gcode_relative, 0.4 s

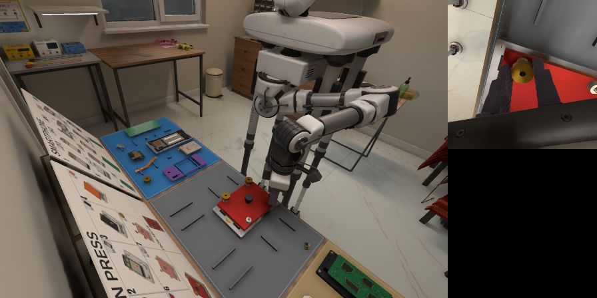R 525 260 63, -1 0 -100, 85 53 -1, 25. Base. Camera 940 442 556, -57 -55 -61, -73 68 7

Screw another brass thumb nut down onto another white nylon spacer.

G91 G1 X0.4 Y-1.0 Z0.5 A-0.7 B0.3 C-47.4 S19.3
